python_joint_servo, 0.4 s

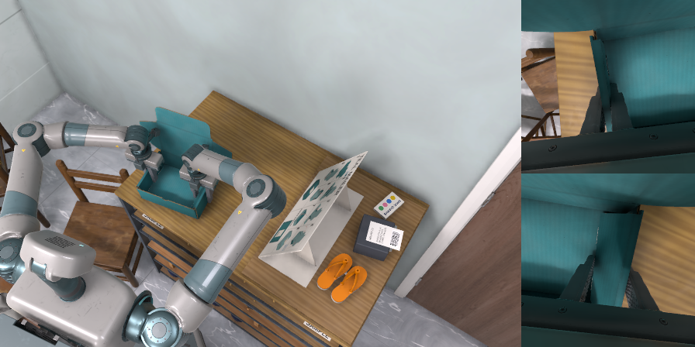R joints 108 18 -118 99 -75 65 -107, 592 -52 22, 0 1 -100, 2 -100 -1, 47. L joints 89 36 -91 106 -93 87 -109, 592 162 19, 2 0 -100, 2 -100 1, 9. Torso joints 644. Base. Camera -111 -580 1544, 49 21 -85, 39 -92 0
right.servo_j([1.887, 0.313, -2.067, 1.732, -1.312, 1.137, -1.870])
right.gripper.move(0.047)
left.servo_j([1.551, 0.633, -1.596, 1.850, -1.619, 1.527, -1.908])
left.gripper.move(0.009)
torso.move(0.644)
base.move(0.000, 0.000, 0.000)

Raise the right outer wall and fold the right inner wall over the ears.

right.servo_j([1.878, 0.368, -2.065, 1.765, -1.335, 1.102, -1.884])
right.gripper.move(0.000)
left.servo_j([1.545, 0.638, -1.593, 1.850, -1.619, 1.516, -1.913])
left.gripper.move(0.000)
